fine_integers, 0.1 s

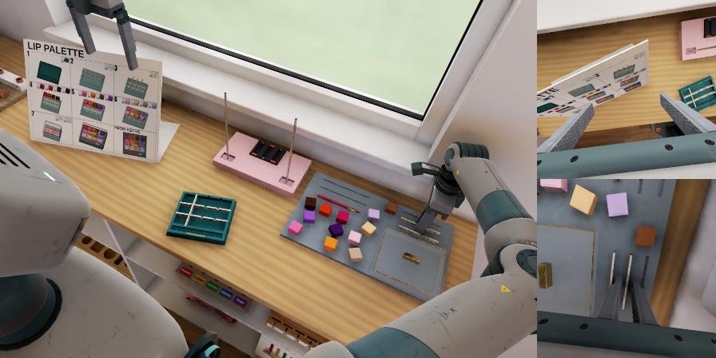R 735 -414 22, 0 0 -100, 100 -1 0, 18. L 605 457 318, 0 0 -100, 0 -100 0, 128. Base. Camera 42 -243 813, 60 26 -76, 45 -89 6
73512,-41428,2220,-22260,-22147,70,1770,60458,45709,31764,-31411,-21,28,12800,0,0,0

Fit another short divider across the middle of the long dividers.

73496,-41471,2222,-22260,-22146,70,0,60453,45703,31771,-31404,-22,40,12800,10,2,2
